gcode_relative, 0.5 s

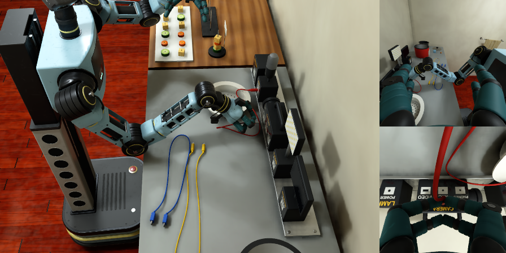R 638 -196 957, 77 -5 -64, 6 100 0, 2, tips 19 -8 108, 19 10 109, -19 5 109, -19 -5 110. L 431 66 1239, -18 -96 -22, -98 16 11, 112, tips 19 66 131, 19 -66 131, -19 -66 131, -19 66 131. Base. Camera 332 -1041 1981, 6 63 -77, 99 -10 0

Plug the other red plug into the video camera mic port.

T1 G91 G1 X15.1 Y-2.5 Z-33.8 A0.0 B0.0 C0.0 S0.0
